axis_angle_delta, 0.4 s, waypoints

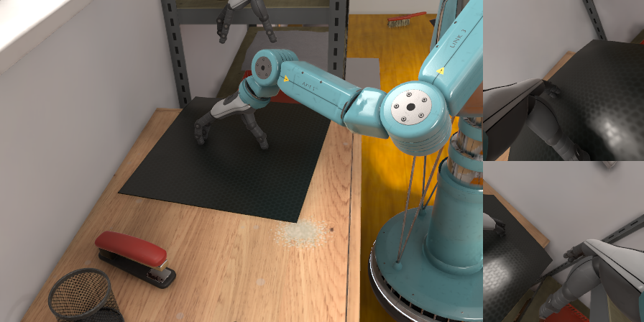R 566 41 961, 0 0 -100, 100 0 0, 96, tips 15 -12 123, 21 106 124, 4 106 125. L 569 247 810, 1 -1 -100, -99 11 -1, 96, tips 15 23 117, 21 -117 118, 4 -117 119. Camera 333 1090 1411, 20 -78 -60, -98 -20 -8

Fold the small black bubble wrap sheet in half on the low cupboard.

right position: 0.0 0.0 0.0
left position: 0.0 0.0 -0.1; rotation: -0.17 0.98 -0.04 0.4; thumb: 0.0 -1.2 0.6; index: 0.0 1.3 0.6; middle: 0.0 1.2 0.6
